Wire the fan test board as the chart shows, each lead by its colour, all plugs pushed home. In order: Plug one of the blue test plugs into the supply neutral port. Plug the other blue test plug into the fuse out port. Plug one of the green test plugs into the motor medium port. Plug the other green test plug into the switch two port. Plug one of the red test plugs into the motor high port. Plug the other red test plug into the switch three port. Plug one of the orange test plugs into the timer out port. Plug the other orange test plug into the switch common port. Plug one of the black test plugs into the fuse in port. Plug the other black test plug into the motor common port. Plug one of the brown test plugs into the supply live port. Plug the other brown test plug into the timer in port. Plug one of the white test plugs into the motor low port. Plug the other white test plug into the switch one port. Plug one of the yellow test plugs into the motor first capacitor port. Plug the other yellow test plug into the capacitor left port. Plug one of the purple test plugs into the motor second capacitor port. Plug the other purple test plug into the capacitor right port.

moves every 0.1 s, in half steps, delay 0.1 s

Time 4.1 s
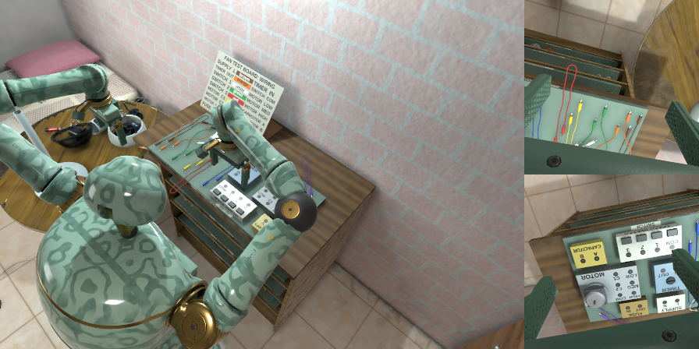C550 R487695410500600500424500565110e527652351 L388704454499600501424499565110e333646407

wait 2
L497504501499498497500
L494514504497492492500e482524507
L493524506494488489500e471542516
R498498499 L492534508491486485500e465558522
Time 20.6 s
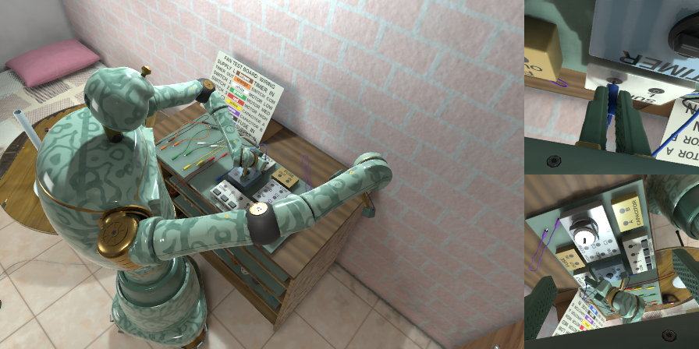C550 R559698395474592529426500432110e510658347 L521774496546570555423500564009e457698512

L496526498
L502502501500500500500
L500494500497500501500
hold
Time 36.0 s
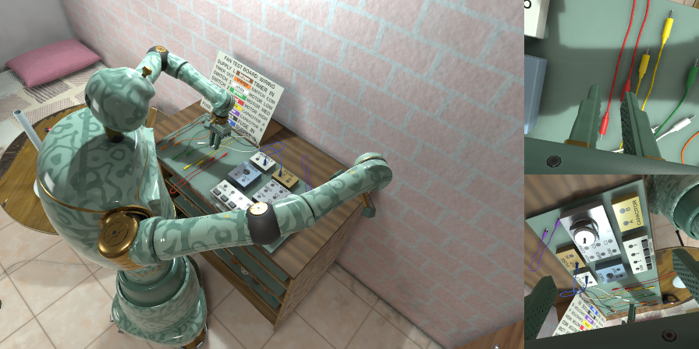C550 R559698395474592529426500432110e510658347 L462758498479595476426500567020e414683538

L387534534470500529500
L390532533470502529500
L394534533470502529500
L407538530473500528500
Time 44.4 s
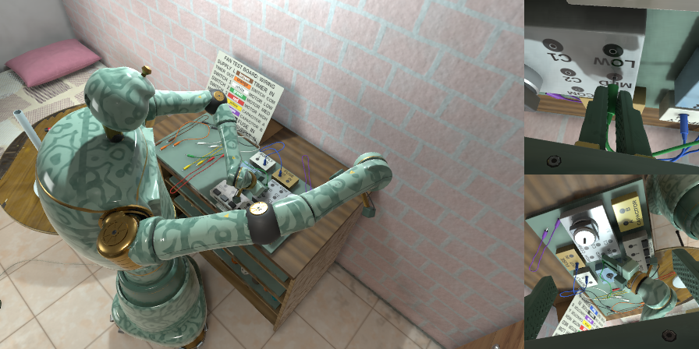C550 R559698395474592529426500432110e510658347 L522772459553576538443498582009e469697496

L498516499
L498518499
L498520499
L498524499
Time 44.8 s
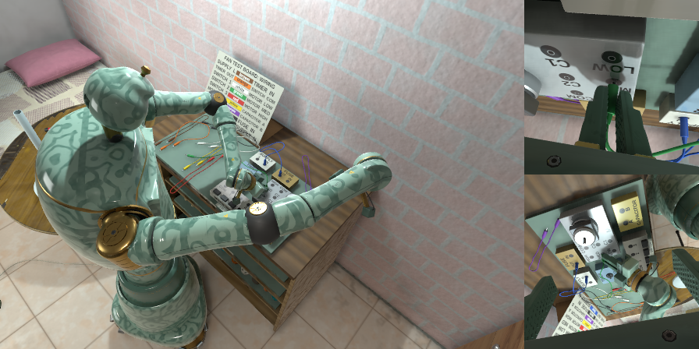C550 R559698395474592529426500432110e510658347 L522774459554575539443498582009e469699496

L498524499
L500500500499500502500
hold
hold
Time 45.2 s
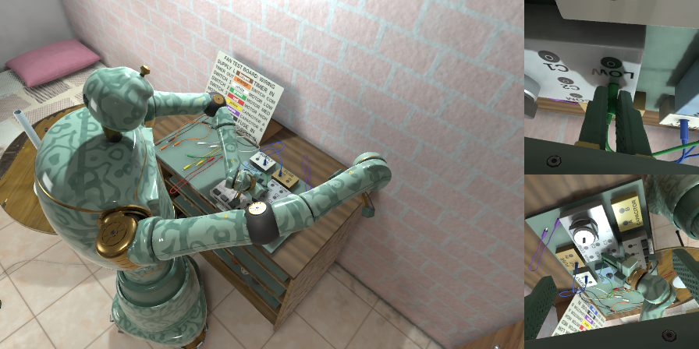C550 R559698395474592529426500432110e510658347 L522775459554574539443498582010e469700495

hold
hold
hold
L498500499497502501510
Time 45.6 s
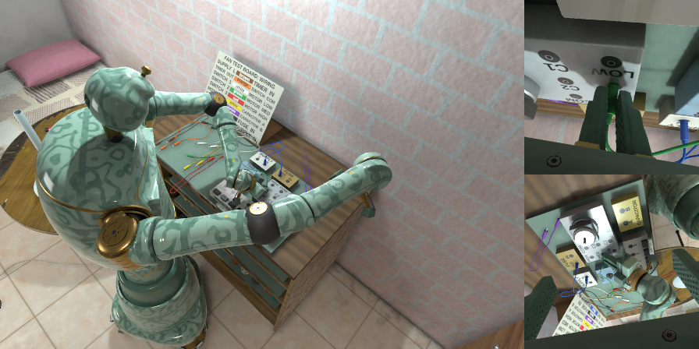C550 R559698395474592529426500432110e510658347 L522775459553575539443498582009e469699496

hold
L498498499
L495490496
L492480494
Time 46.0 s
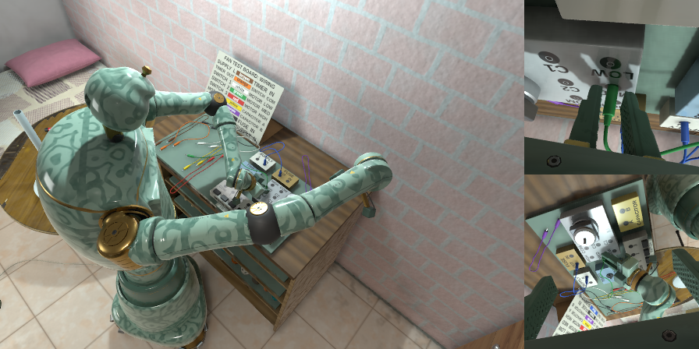C550 R559698395474592529426500432110e510658347 L522775459553576538443499582019e469699496

L484460491497502503500
L478442491494504508500
L475424498491510516500
L473416508487514525500e480428552
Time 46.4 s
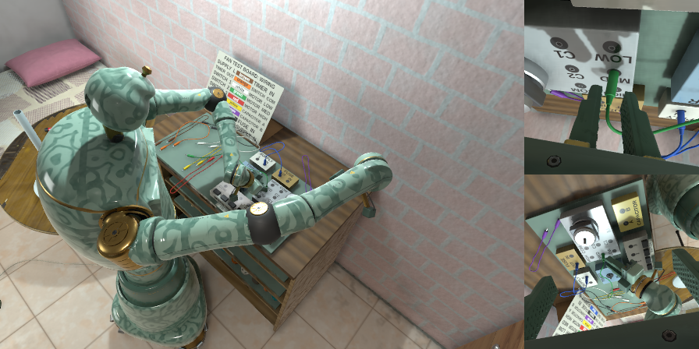C550 R559698395474592529426500432110e510658347 L519767457552578535445499583019e468695499

L459426524481518533500
L442446538478522541500
L422472554478526545500
L408490563479528548500
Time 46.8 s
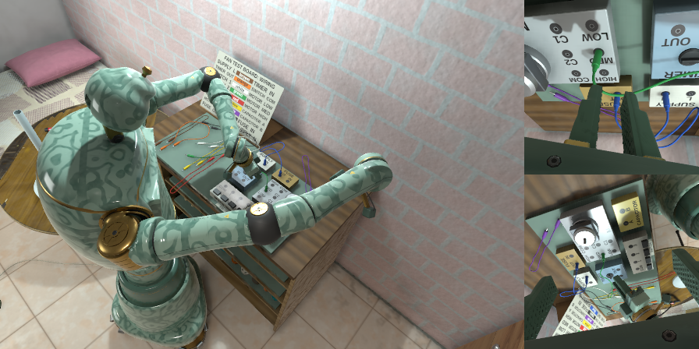C550 R559698395474592529426500432110e510658347 L510753461537591519456499590019e461682512

L399498568482528551500
L396500569483528554500
L398504569486528553500
L398510569490528554500
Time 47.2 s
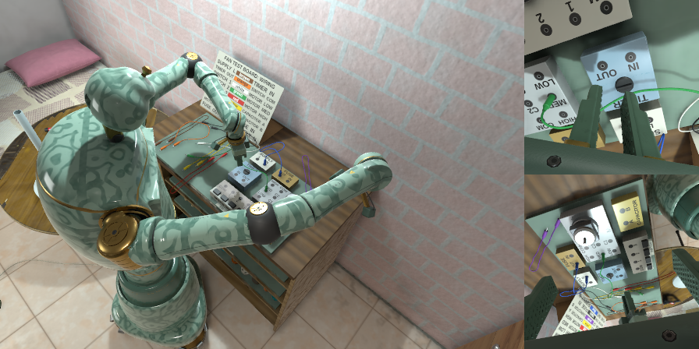C550 R559698395474592529426500432110e510658347 L490751474505600502475499597019e444680527

L401524568494528554500
L402536567495526552500
L404546566498526551500
L405550564500526550500
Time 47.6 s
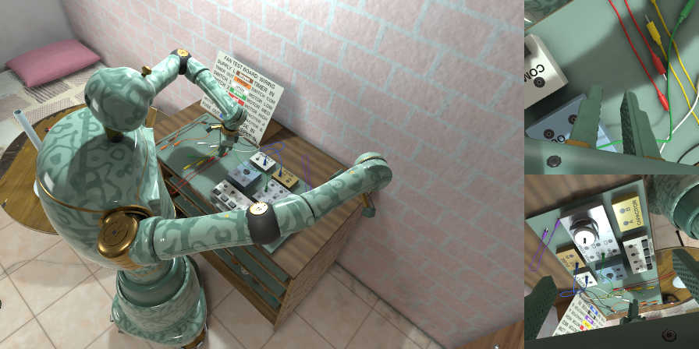C550 R559698395474592529426500432110e510658347 L470756488469595498494500600019e435681531

L410552563505526550500
L415554561505524548500
L430556551506522542500
L447556538507520535500
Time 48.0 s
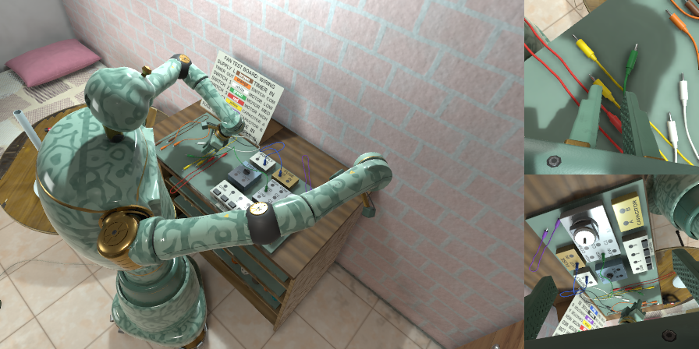C550 R559698395474592529426500432110e510658347 L452766501439579507512500599019e435686531

L468546523506514527500
L484534511504508515500
L495516502502504505500
hold
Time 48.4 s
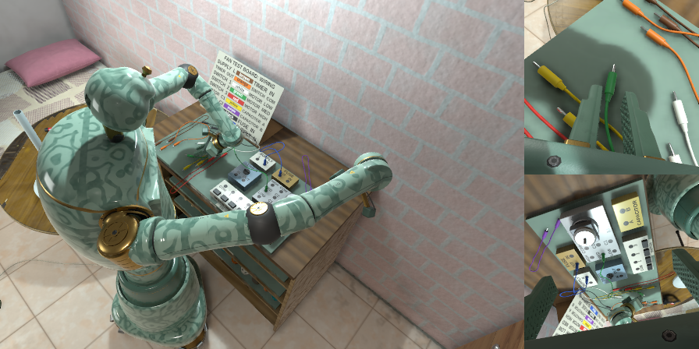C550 R559698395474592529426500432110e510658347 L444776507426565517522500598019e440694527

L498500499
hold
L497500501
L490504502499500497500
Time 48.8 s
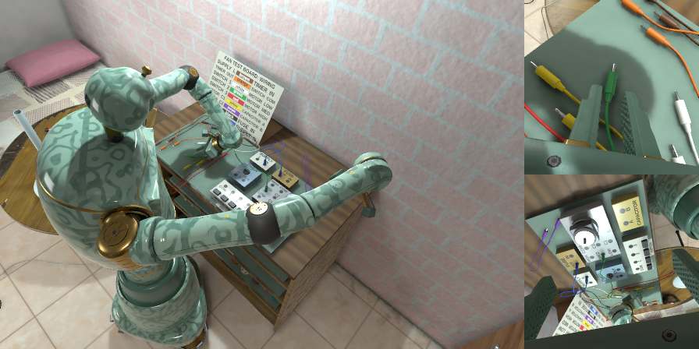C550 R559698395474592529426500432110e510658347 L444777507425564517523500597019e440694527

L481510503498502495500
L472516505499502491500
L466522507498500488500
L473522508498500490500
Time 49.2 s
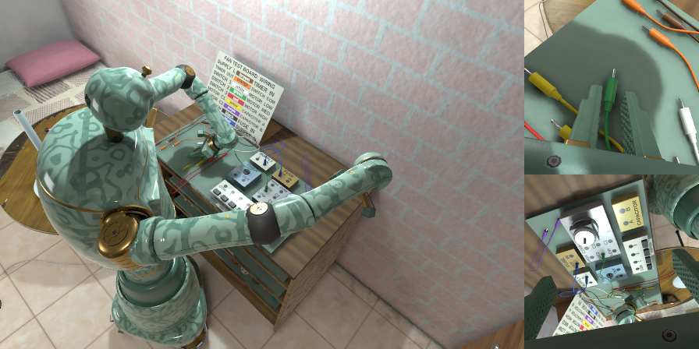C550 R559698395474592529426500432110e510658347 L440779508429568517524500597019e437695529

L483522504
L493516501
L496512498
L500506500501500498500
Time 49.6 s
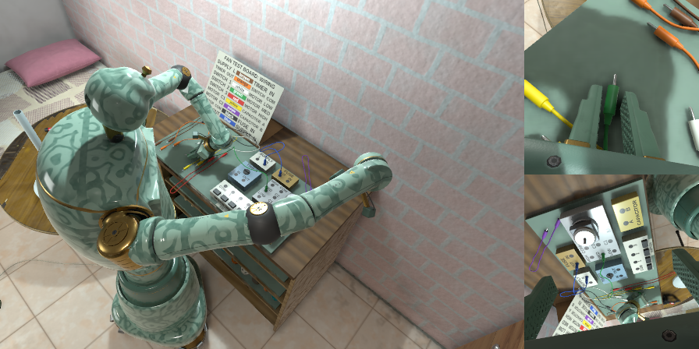C550 R559698395474592529426500432110e510658347 L437784508431570517524500597019e432697530

hold
hold
hold
L498500499500500500480
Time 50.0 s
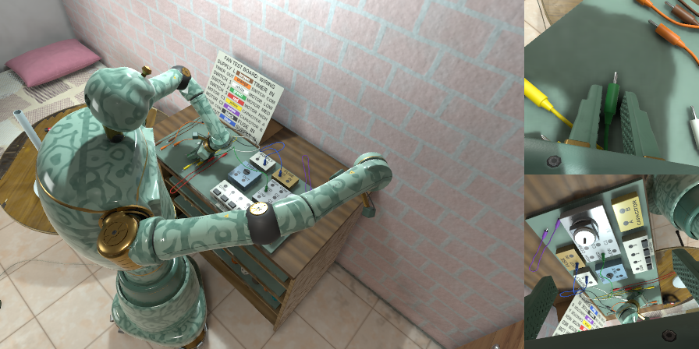C550 R559698395474592529426500432110e510658347 L437784508431571517524500597020e432697530

hold
hold
hold
hold
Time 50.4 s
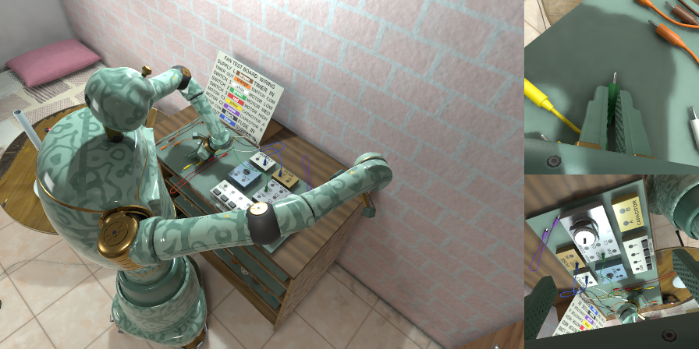C550 R559698395474592529426500432110e510658347 L437784508431571517524500597009e432697530

hold
hold
L500488500
L502474496499500497500
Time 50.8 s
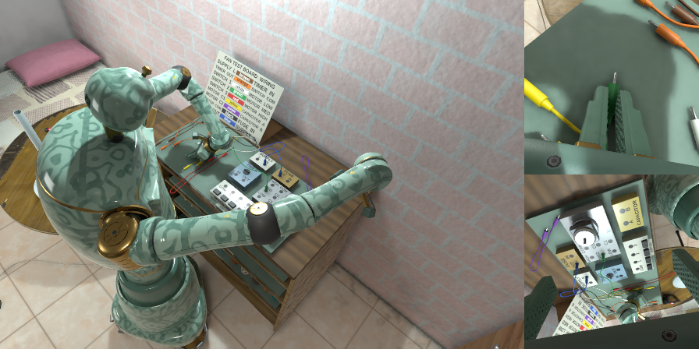C550 R559698395474592529426500432110e510658347 L437784508431570517524500597009e432697530

L508448491498502490500
L517428481495506482500
L531418468490510472500
L547418453488512462500
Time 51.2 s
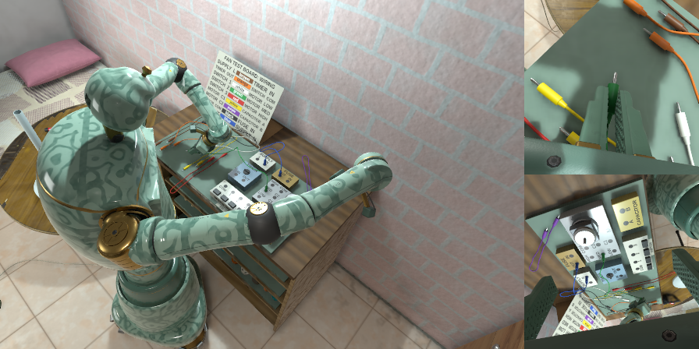C550 R559698395474592529426500432110e510658347 L439773505439577517527500596009e428691533

L564428436485514454500
L580440426482514451500
L594446423480514450500
L602448420477516451500
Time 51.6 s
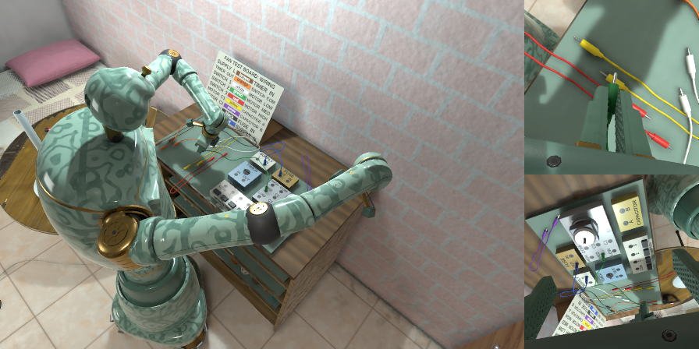C550 R559698395474592529426500432110e510658347 L454759492469594512536500593009e425684535

L604452416476516450500
L600458410475516448500
L599470407471516446500
L596482404467518445500
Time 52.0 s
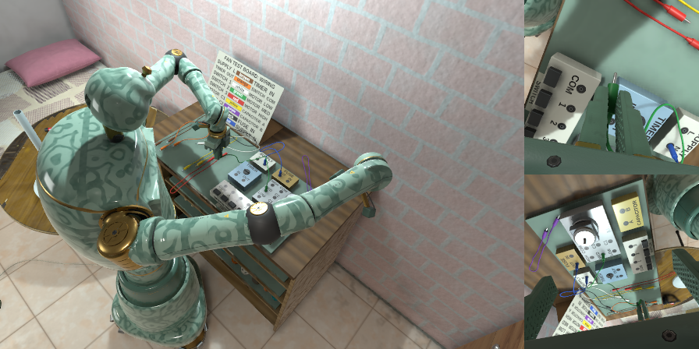C550 R559698395474592529426500432110e510658347 L474749475504600498547500588009e430683533

L594494403465518446500
L585504404466518448500
L562520418468516453500
L536538437470514459500
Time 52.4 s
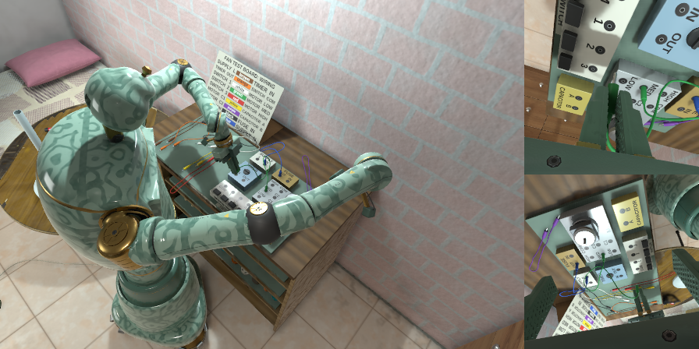C550 R559698395474592529426500432110e510658347 L493749456537589474558500582009e434691531

L513558460473510467500
L502570479479508473500
L498570490486506481500
L498560495491504490500
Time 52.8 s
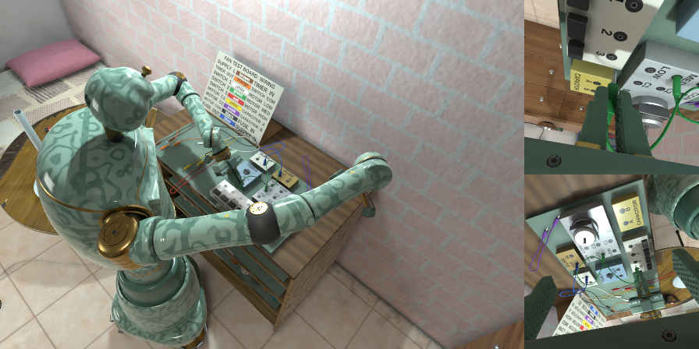C550 R559698395474592529426500432110e510658347 L496761449552574457564501577009e428704530

L499540497
L500522500
L498510499
L498504499
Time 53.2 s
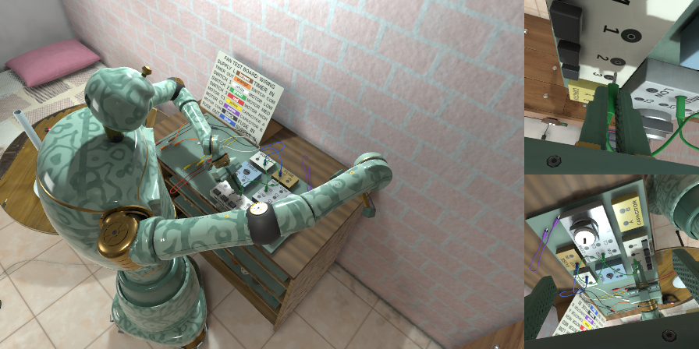C550 R559698395474592529426500432110e510658347 L496769448553571454565501576009e425710528

hold
hold
L500502500501500498500
L500506500
L502510501
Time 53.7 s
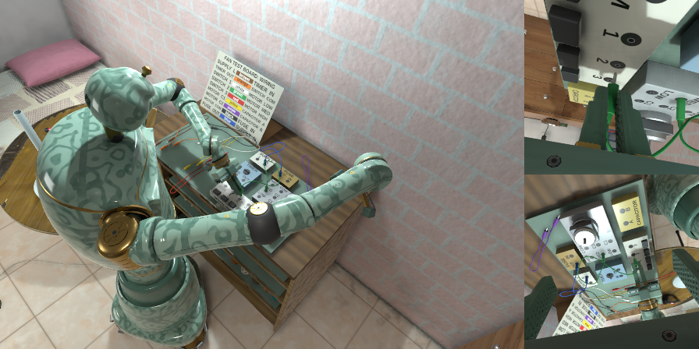C550 R559698395474592529426500432110e510658347 L496770448554571454565500576009e425710528

L501510503
L500510500
L498510499
L498512499
